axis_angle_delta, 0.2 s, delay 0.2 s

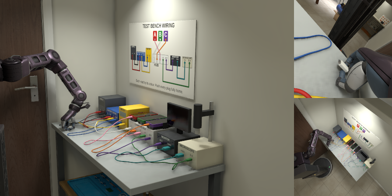R 226 -419 -5, -7 -4 -100, -52 86 0, 0, tips 16 32 88, 16 48 89, 5 36 61, -8 34 53, -18 33 48. Base. Camera -1605 -379 523, 95 -25 -19, -25 -97 0

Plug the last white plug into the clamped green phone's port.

position: -0.7 -0.3 0.2; gripper: 2.0; thumb: -0.2 -1.4 0.4; index: -0.2 1.4 0.3; middle: 0.0 0.0 0.2; ring: 0.0 0.0 0.2; little: 0.0 0.0 0.1
base: 0.0 0.0 0.0
